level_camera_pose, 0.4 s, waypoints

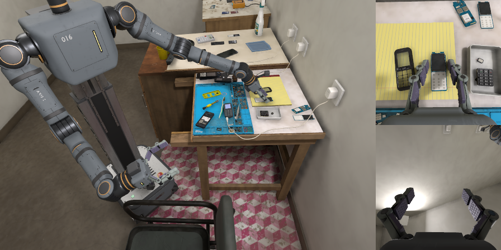R -104 549 423, 90 -29 33, -35 0 94, 106. L 357 787 972, 63 78 -4, -5 0 -100, 47. Camera 817, -7 70 71, 100 10 0
R474637356590471533465500594106 L589697493563578496495500400047

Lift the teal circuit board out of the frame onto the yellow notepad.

L589694493563578497495500400046
